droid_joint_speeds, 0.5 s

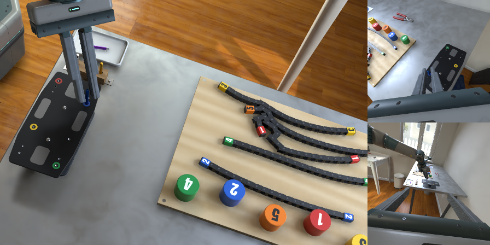R joints 26 22 -16 135 -133 73 -4, 596 -64 243, 65 70 -30, 75 -65 12, 128. L joints 82 30 -92 62 -120 57 50, 903 296 83, 57 8 -82, 13 -99 -1, 15. Torso joints 687. Camera 1411 152 839, -45 32 -83, 31 93 19

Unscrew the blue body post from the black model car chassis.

[0.00, 0.00, 0.00, 0.00, 0.00, 0.00, 0.00, 0.00, -0.07, 0.07, 0.16, -0.18, 0.60, -0.17, -1.26, 0.89, 0.000]
